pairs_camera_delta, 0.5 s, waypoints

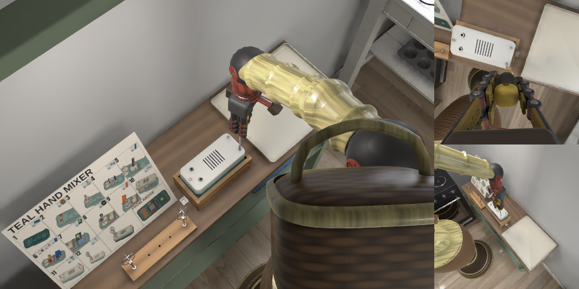R 69 -54 1273, 0 41 91, 50 -79 36, 30. Base. Camera 1439, -1 -41 -91

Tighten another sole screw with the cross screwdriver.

position x=+3 y=+7 z=+7 rotation rx=+0.3 ry=+4.4 rz=+10.5 grip=-9 | base forward=+0 left=+0 turn_left=+0.0
